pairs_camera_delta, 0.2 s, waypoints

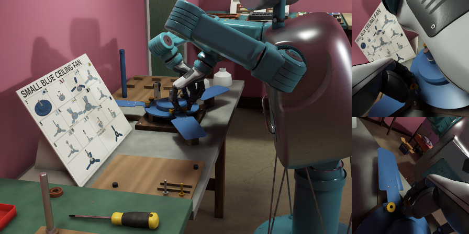R 57 -76 1693, 2 93 36, 100 -2 1, 14, tips 15 32 125, 24 60 126, 6 61 126. L 28 -33 1585, 2 93 36, 95 -13 30, 14, tips 15 -31 125, 24 -60 125, 7 -60 126. Base. Camera 616, -2 -93 -36

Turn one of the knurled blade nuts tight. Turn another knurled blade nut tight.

R: position x=+1 y=+0 z=+0 rotation rx=+0.1 ry=+7.0 rz=+2.7 grip=-14 thumb thumb_x=+2 thumb_y=+17 thumb_z=-6 index index_x=-1 index_y=-6 index_z=-3 middle middle_x=+0 middle_y=-6 middle_z=-4 | L: position x=+0 y=+0 z=+0 rotation rx=+0.1 ry=+7.0 rz=+2.7 grip=-14 thumb thumb_x=+2 thumb_y=-23 thumb_z=-9 index index_x=-2 index_y=+10 index_z=-4 middle middle_x=-1 middle_y=+10 middle_z=-6 | base forward=+0 left=+0 turn_left=+0.0
